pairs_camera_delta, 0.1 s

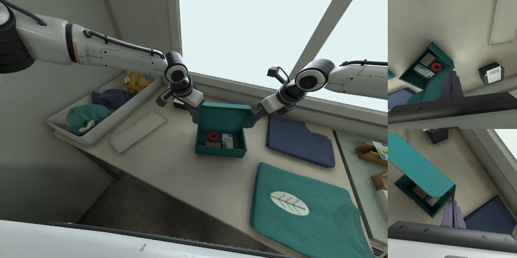R 267 -44 561, -12 34 93, 90 -36 25, 2. L 0 -68 583, 21 38 90, -76 -52 39, 2. Base. Head 7 49. Camera 575, 0 -66 -75

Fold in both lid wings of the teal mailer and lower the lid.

R: position x=-18 y=+11 z=-4 rotation rx=+2.8 ry=+10.2 rz=+14.3 grip=-2 | L: position x=+14 y=+13 z=-6 rotation rx=+2.2 ry=-10.0 rz=-14.8 grip=-2 | base forward=+0 left=+0 turn_left=+0.0 | head pan=+0.0 tilt=-0.1
